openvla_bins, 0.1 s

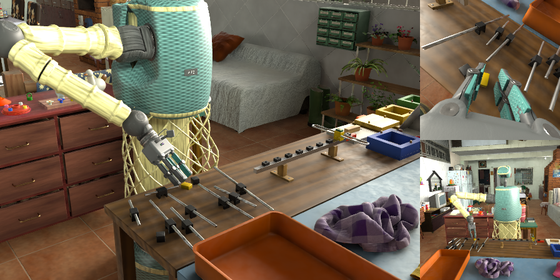R -95 118 1496, 66 75 -8, -47 32 -82, 30. Base. Camera 706, 0 -93 -37

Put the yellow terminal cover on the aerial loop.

129 125 127 128 128 128 69 128 128 128
